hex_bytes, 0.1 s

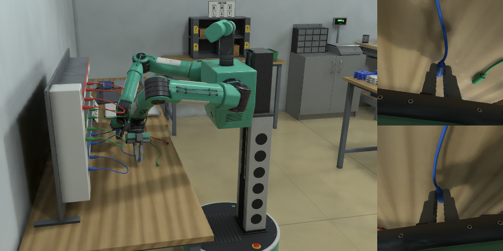R -378 785 2034, -24 90 36, -86 -3 -51, 12. L -237 785 1746, 7 91 -42, 94 9 34, 12. Base. Camera 822, 0 33 94, 100 0 0

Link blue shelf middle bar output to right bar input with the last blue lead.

7957FD7B177281F74DFFF80F7A977D8A481890FFF0800800800
